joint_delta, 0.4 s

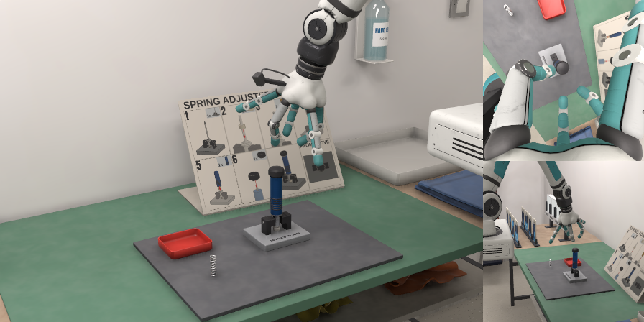R joints -34 24 120 1 17 101, 502 300 1013, 28 19 -94, 39 -92 -7, 51, tips 0 -34 147, 113 -37 129, 20 27 146, -20 27 146, -113 -36 129. Torso joints 779. Camera -653 934 1417, 86 -39 -33, -42 -91 -2

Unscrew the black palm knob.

R492527467452530640494t500503499i500501500m499499499r501499500l500500500
